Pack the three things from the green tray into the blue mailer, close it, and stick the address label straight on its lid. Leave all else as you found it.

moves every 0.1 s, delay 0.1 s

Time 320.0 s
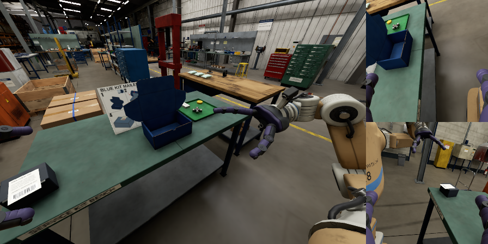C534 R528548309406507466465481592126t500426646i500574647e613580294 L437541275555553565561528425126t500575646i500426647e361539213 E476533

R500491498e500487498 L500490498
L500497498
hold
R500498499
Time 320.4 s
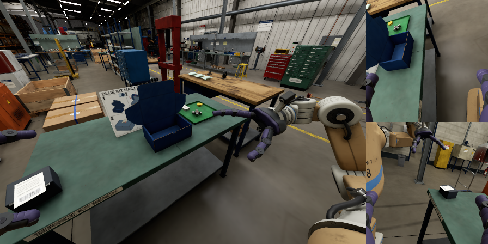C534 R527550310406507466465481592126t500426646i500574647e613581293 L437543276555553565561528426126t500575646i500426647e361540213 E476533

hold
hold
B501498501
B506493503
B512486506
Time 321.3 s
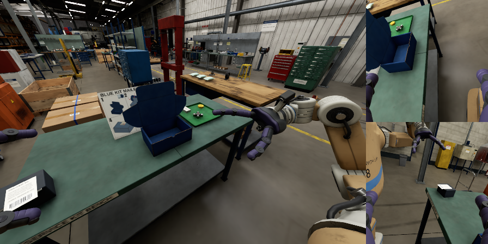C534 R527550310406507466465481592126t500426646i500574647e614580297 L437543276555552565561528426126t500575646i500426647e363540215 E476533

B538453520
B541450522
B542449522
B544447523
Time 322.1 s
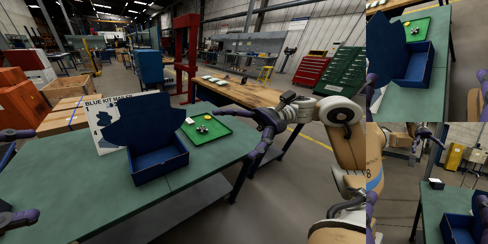C534 R527550310406507466465481592126t500426646i500574647e614580297 L437543276555552565561528426126t500575646i500426647e363540215 E476533

B534458518
B529463516
B524470513
B520476511
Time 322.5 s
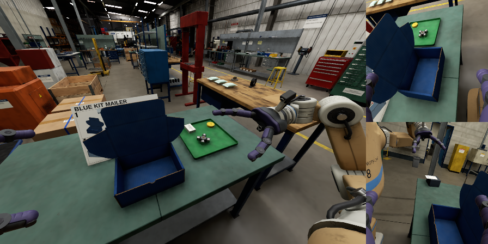C534 R527550309406507466465481592126t500426646i500574647e613580295 L436543275555553565561528426126t500575646i500426647e362540213 E476533

B514483507
B507490504
hold
hold
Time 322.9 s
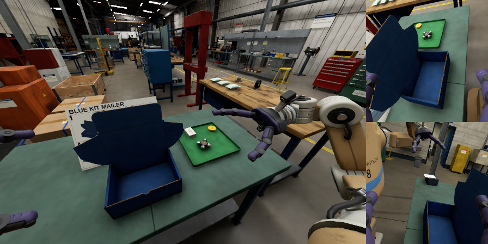C534 R527550309406507466465481592126t500426646i500574647e613581292 L436543275555553565561528425126t500575646i500426647e361540211 E476533

hold
hold
hold
hold
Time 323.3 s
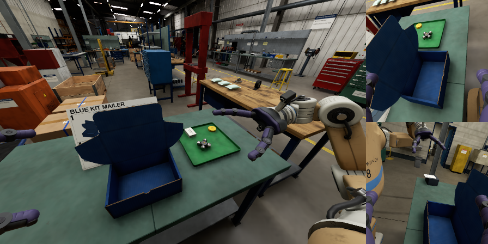C534 R527550310406507466465481592126t500426646i500574647e613580293 L437543276555552565561528426126t500575646i500426647e361540213 E476533

hold
hold
hold
hold
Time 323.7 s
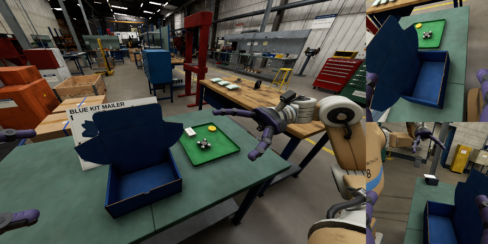C534 R527550310406507466465481592126t500426646i500574647e613580293 L437543275555552565561528426126t500575646i500426647e361540213 E476533

R495504512508499503500t500512500i500488500
R490509526517499506500
R488513535525499507500t500511499i500489499
R488516537529499507500t500507499i500490499
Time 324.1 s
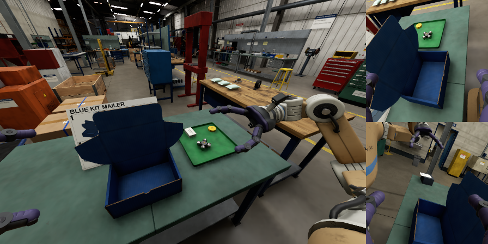C534 R524554319407508465465459584107t500438646i500561647e614573297 L437543276555553565561528426126t500575646i500426647e361540213 E476533

R489517535531500507500t500506500i500489500
R491516532533500507500t500505500i500488500
R492514529533499505500t500506500i500489500
R493513525532499504500t500507500i500495500
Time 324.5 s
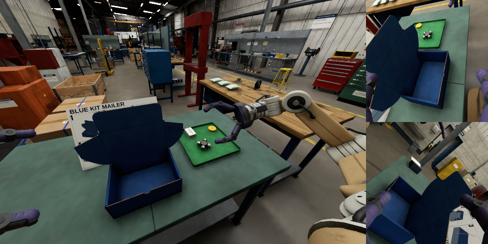C534 R519562334406514468470422555086t500445646i500548647e611564305 L437543275555553565561528426126t500575646i500426647e361540213 E476533

R494513523533498504500t500508500i500496500
R495513522533497503500i500499500
R496511521533497502500i500487499
R496511520533497501500i500499500
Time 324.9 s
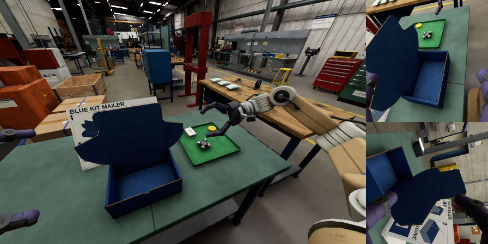C534 R517568344407522472474404510074t500453646i500543646e606559311 L437543275555553565561528426126t500575646i500426647e361540213 E476533

R497511518532496501500t500502500i500501500
R497511517532495500500t500502500
R498510516532494500500t500502500
R498509516532493499500
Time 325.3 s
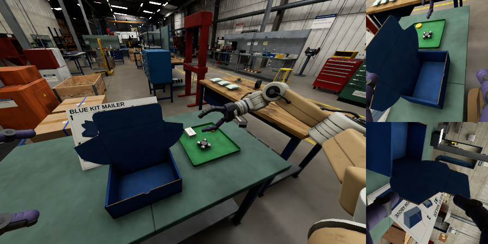C534 R516574352408532478477410463072t500455646i500543646e602554315 L437543275555553565561528426126t500575646i500426647e361540212 E476533

R499509516533493498500
R499509514532493498500
R500509514532492498500
R500509514531491497500
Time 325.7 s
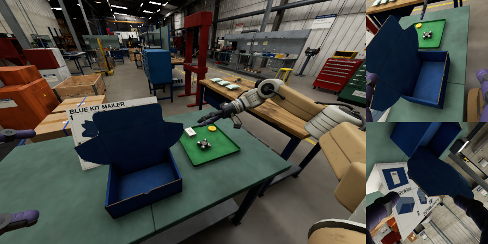C534 R516579361411544486484443419072t500455646i500544646e599551317 L437543275555552565561528426126t500575646i500426647e361540212 E476533

R499509514530491496500
R499509513530491495500
R500508512530490495500
R500508512531489494500
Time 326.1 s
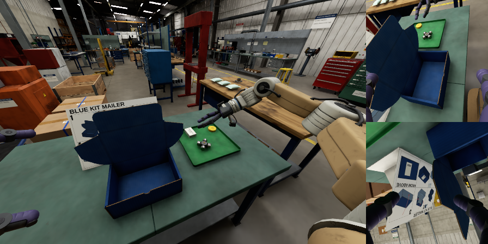C534 R516583367415553494494479402072t500455646i500544646e598548318 L437543275555553565561528426126t500575646i500426647e361540212 E476533

R500509513530489493500
R500509512530489493500
R500508512530488492500
R500508511528488491500
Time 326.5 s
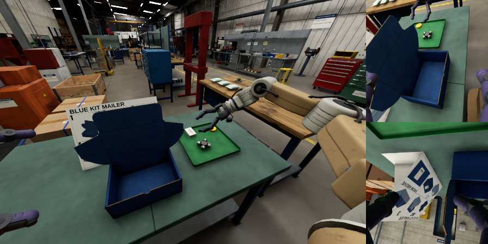C534 R516588373421561505512524404072t500455646i500544646e597546319 L437543275555553565561528426126t500575646i500426647e361540212 E476533

R500509511528488491500
R499509512528487490500
R500508511527487489500
R500509510527487488500
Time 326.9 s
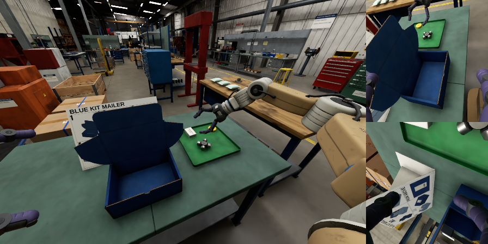C534 R516593379428568517535556425072t500455646i500544646e596545319 L437543275555553565561528426126t500575646i500426647e361540212 E476533

R499509510527487487500
R498509510526487486500
R498509510525487486500
R499510510526487485500
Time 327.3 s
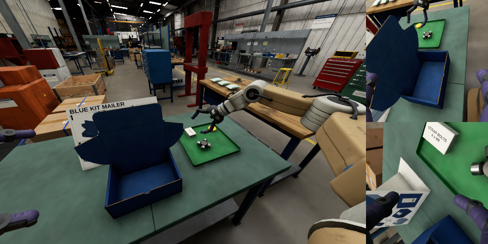C534 R515598384437572531560570461072t500455646i500544646e595545320 L437543275555552565561528426126t500575646i500426647e361540212 E476533

R499510509525487483500
R498510509524487482500
R497510510523487482500
R497511509523487481500e489498505
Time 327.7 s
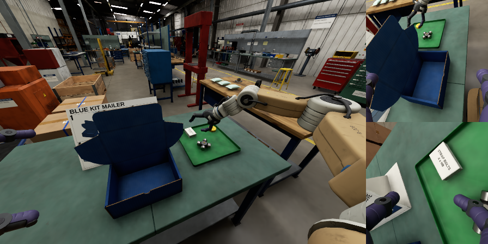C534 R515603389448572546581559499072t500455646i500544646e592545321 L437543275555553565561528426126t500575646i500426647e361540212 E476533

R497511509522488480500
R497510509521488479500
R497511508521488478500
R496511508520489478500
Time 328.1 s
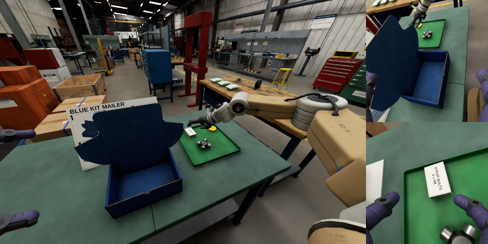C534 R514608394460569560592526530072t500455646i500544646e587545323 L437543275555552565561528426126t500575646i500426647e361540212 E476533

R496509506515492482500
R497507504511494486500
R499503502506497492500
R500500500503499497500
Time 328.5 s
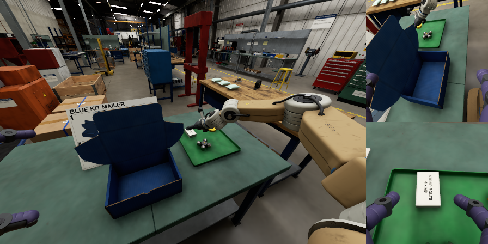C534 R513612397469566568591500542072t500455646i500544646e582545325 L437543275555552565561528426126t500575646i500426647e362540212 E476533

hold
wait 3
R501497498
hold
hold
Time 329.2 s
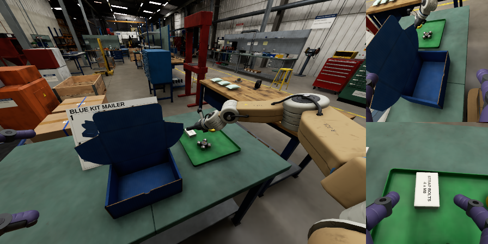C534 R513611397469565569591500542072t500455646i500544646e583545325 L437543275555552565561528426126t500575646i500426647e362540212 E476533

hold
R495510508
R491522516
R489527519
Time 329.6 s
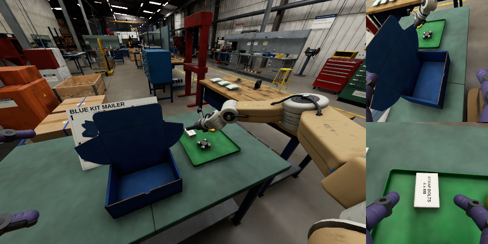C534 R511615399469566569591500542072t500455646i500544646e578548326 L437543275555552565561528426126t500575646i500426647e361540213 E476533

R490526518500500500500
R493521513
R496516509
R498514506
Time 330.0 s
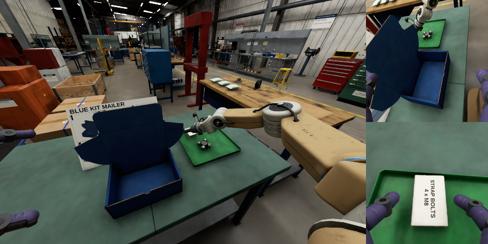C534 R507625406469566568591500542072t500455646i500544646e570555327 L437543275555552565561528426126t500575646i500426647e362540212 E476533

R498513505
R498507502
R500502500
hold
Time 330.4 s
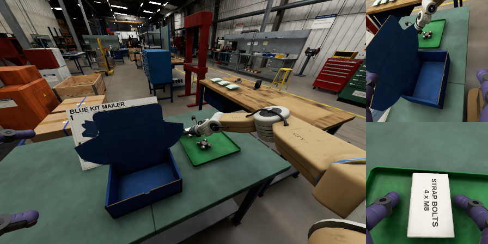C534 R506630408469566568591500542072t500455646i500544646e567557327 L437543275555552565561528426126t500575646i500426647e362540212 E476533

hold
R501484499t500494500i500506500
R502471498t500485500i500515500
R507465493500502500500
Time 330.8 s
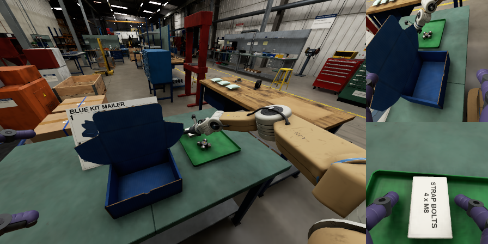C534 R506624408469566569591500542084t500449646i500549647e569554328 L437543275555552565561528426126t500575646i500426647e362540212 E476533

R513466487500503500500
R516470482
R516477480500501500500
R510487486i500501500
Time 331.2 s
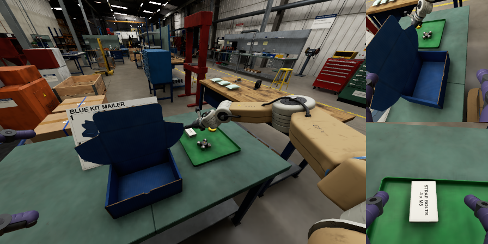C534 R512612402471565570592500539101t500441646i500558647e579547326 L437543275555552565561528425126t500575646i500426647e361540212 E476533

hold
R501499499
hold
hold
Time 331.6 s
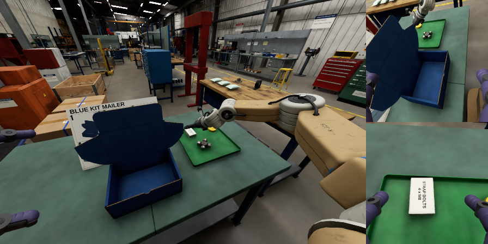C534 R513611401471565570592500539102t500440646i500559647e580546326 L437543275555552565561528426126t500575646i500426647e362540212 E476533

hold
hold
hold
R501499499
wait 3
R495510503500499500500t500512500i500488500
R489523508
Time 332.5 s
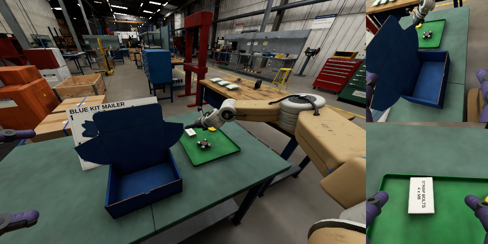C534 R513612401471565570592500539101t500441646i500559647e579547326 L437543275555552565561528426126t500575646i500426647e361540212 E476533

R487528510500498501500t500510500i500488500
R489525510500498501500t500505500i500495500
R492520508t500503500i500496500
R495516506t500495500i500494500
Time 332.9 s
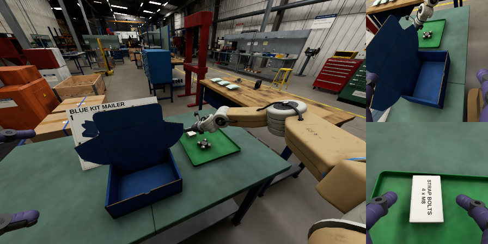C534 R508624406469566568591501541076t500453646i500546647e571554327 L437543275555553565561528426126t500575646i500426647e362540212 E476533

R497513504t500507500i500479498
R498512504t500501500i500497500
R499507502t500503500i500505500
Ri500511501
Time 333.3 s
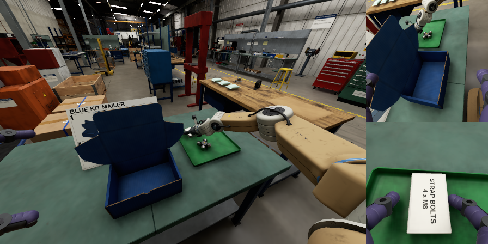C534 R507630408469566569591501541063t500456646i500535646e567558327 L437543275555552565561528426126t500575646i500426647e362540212 E476533

Ri500506500
R501498499
Rt500506500i500494500
Rt500512500i500488500
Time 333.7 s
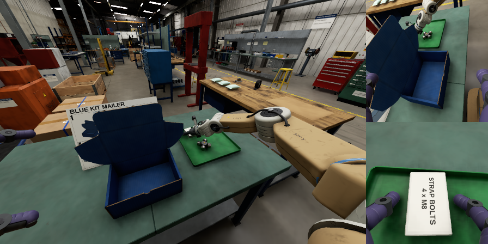C534 R507630408469565569591501541071t500455646i500544647e568558327 L437543275555552565561528426126t500575646i500426647e362540212 E476533

Rt500512500i500488500
Rt500512500i500488500
Rt500503499i500496499
Rt500506498i500490498
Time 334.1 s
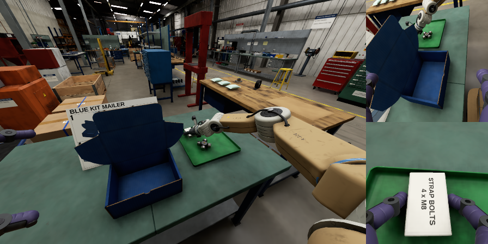C534 R507630408469565569591501541047t500468646i500532647e568558327 L437543275555552565561528426126t500575646i500426647e362540212 E476533

Rt500512497i500481495
Rt500515496i500477494
R500495499t500515496
R500481499t500517495i500477493
R502466497499499499500t500517496
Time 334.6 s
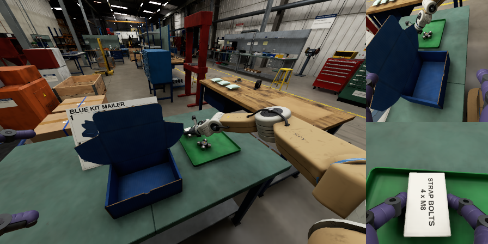C534 R507625408469566569591501541044t500469646i500530646e568556327 L437543275555552565561528426126t500575646i500426647e362540212 E476533

R508456486494494497500
R514454473490489495500
R518458460489487495500
R519465450490488496500e532470489
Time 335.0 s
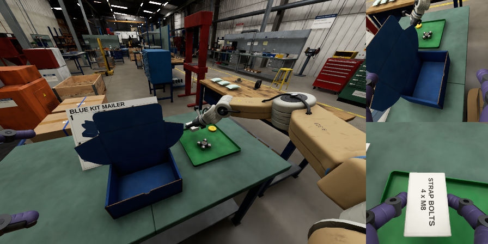C534 R511609398464574557585501552044t500470646i500530646e580542326 L437543275555552565561528425126t500575646i500426647e362540212 E476533

R516472444491490497500e532477486
R511477442493492498500e528484486
R503480440494492499500e523487487
R497482437495492499500
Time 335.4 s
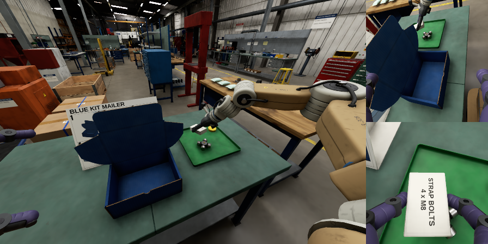C534 R516599373459580545578504563044t500470646i500530646e593534319 L437543275555552565561528425126t500575646i500426647e361540212 E476533

R489485438495492499500
R481487441496493500500
R471489444498494500500
R464492447499494501500
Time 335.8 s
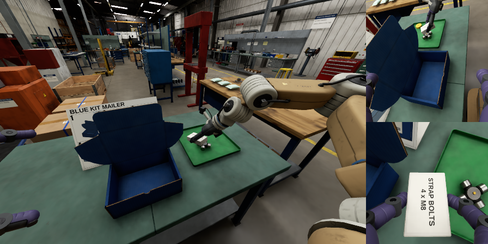C534 R506594345455581537570507571044t500470646i500530646e592529319 L437543275555553565561528425126t500575646i500426647e361540213 E476533

R457494452499494501500e457481512
R452496457500495502500e446479511
R447498462502495502500
R444499467503495503500
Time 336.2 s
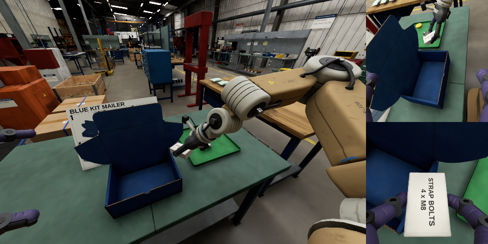C534 R488593330451580535565507575044t500470646i500530646e570521323 L437543275555553565561528426126t500575646i500426647e362540213 E476533

R442502473503496503500
R442503478504497504500
R441506483506496505500
R442509487508496506500e444512489
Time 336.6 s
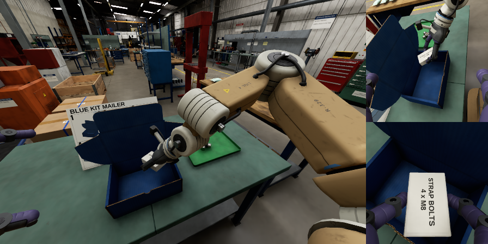C534 R462595320445575537561505579044t500470646i500530646e542521322 L437543275555552565561528426126t500575646i500426647e362540213 E476533

R454512492510497506500e455515489
R470511496510498506500
R487506499507499504500
hold
